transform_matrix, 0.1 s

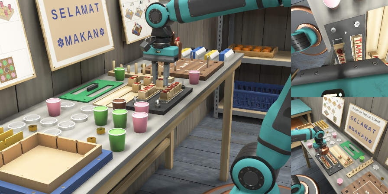R 399 -27 94, 1 0 -100, 100 -6 0, 27. Camera -34 1165 455, 36 -88 -31, -93 -38 -1
matrix: 0.061 0.998 0.005 0.399 0.998 -0.061 0.003 -0.027 0.004 0.005 -1.000 0.094; gripper: 0.027

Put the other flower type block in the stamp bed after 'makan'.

matrix: 0.061 0.998 0.002 0.394 0.998 -0.061 0.001 -0.028 0.001 0.002 -1.000 0.086; gripper: 0.018
